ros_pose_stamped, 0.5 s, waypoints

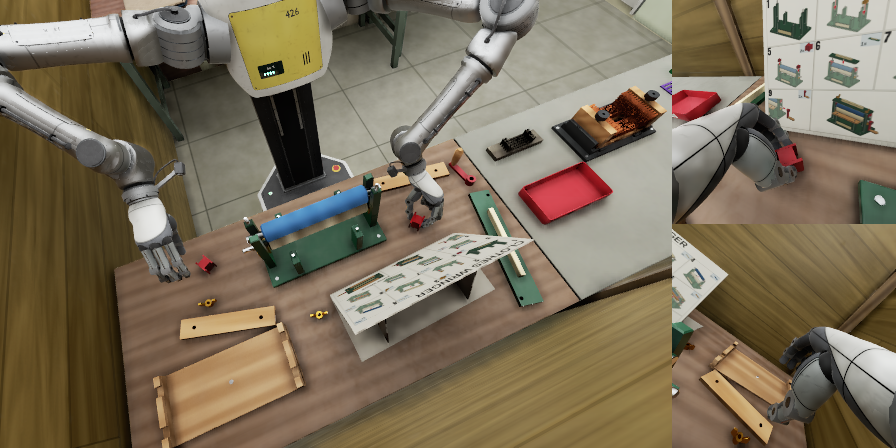R 553 -408 1049, 41 -4 -91, 91 0 41, 66, tips 12 10 134, 25 91 135, 7 92 136, -11 93 131. L 607 195 860, 24 -30 -92, -78 -63 0, 27, tips 15 -29 134, 26 -72 135, 7 -72 135, -11 -44 65. Base. Camera 914 -155 1687, -42 13 -90, 39 92 -5
right_pose: {position: {x: 0.5534, y: -0.4075, z: 1.0488}, orientation: {x: 0.696, y: 0.686, z: 0.135, w: 0.163}}
right_gripper: {position: 0.0656}
right_thumb: {thumb_x: 0.0119, thumb_y: 0.0098, thumb_z: 0.1342}
right_index: {index_x: 0.0247, index_y: 0.0914, index_z: 0.1353}
right_middle: {middle_x: 0.0069, middle_y: 0.0917, middle_z: 0.1358}
right_ring: {ring_x: -0.0109, ring_y: 0.0925, ring_z: 0.1315}
left_pose: {position: {x: 0.6074, y: 0.1951, z: 0.8600}, orientation: {x: 0.885, y: -0.421, z: 0.179, w: 0.087}}
left_gripper: {position: 0.0267}
left_thumb: {thumb_x: 0.0150, thumb_y: -0.0289, thumb_z: 0.1337}
left_index: {index_x: 0.0261, index_y: -0.0716, index_z: 0.1353}
left_middle: {middle_x: 0.0066, middle_y: -0.0720, middle_z: 0.1347}
left_ring: {ring_x: -0.0108, ring_y: -0.0441, ring_z: 0.0647}
base: {forward: 0.0000, left: 0.0000, turn_left: 0.000}

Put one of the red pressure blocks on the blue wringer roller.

right_pose: {position: {x: 0.5532, y: -0.4076, z: 1.0489}, orientation: {x: 0.696, y: 0.686, z: 0.135, w: 0.164}}
right_thumb: {thumb_x: 0.0115, thumb_y: 0.0090, thumb_z: 0.1342}
right_index: {index_x: 0.0247, index_y: 0.0915, index_z: 0.1353}
right_middle: {middle_x: 0.0069, middle_y: 0.0919, middle_z: 0.1358}
right_ring: {ring_x: -0.0108, ring_y: 0.0929, ring_z: 0.1315}
left_pose: {position: {x: 0.6069, y: 0.1953, z: 0.8929}, orientation: {x: 0.885, y: -0.421, z: 0.179, w: 0.087}}
left_gripper: {position: 0.0121}
left_thumb: {thumb_x: 0.0167, thumb_y: -0.0488, thumb_z: 0.1281}
left_index: {index_x: 0.0246, index_y: -0.0608, index_z: 0.1324}
left_middle: {middle_x: 0.0059, middle_y: -0.0621, middle_z: 0.1310}
left_ring: {ring_x: -0.0108, ring_y: -0.0457, ring_z: 0.0606}
